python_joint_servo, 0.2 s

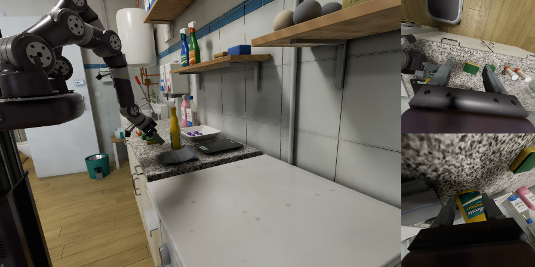R joints -45 54 32 85 17 -33 23, 449 144 88, 57 33 -75, -16 94 30, 62. L joints 30 7 21 124 0 27 -31, 308 333 283, 1 0 -100, 0 100 0, 70. Torso joints 876. Camera 233 -906 357, 38 89 -24, 91 -41 -6
right.servo_j([-0.777, 0.941, 0.564, 1.478, 0.301, -0.572, 0.401])
right.gripper.move(0.062)
left.servo_j([0.527, 0.130, 0.361, 2.165, 0.008, 0.477, -0.534])
left.gripper.move(0.070)
torso.move(0.876)

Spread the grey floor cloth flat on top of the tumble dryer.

right.servo_j([-0.708, 0.954, 0.484, 1.420, 0.193, -0.208, 0.499])
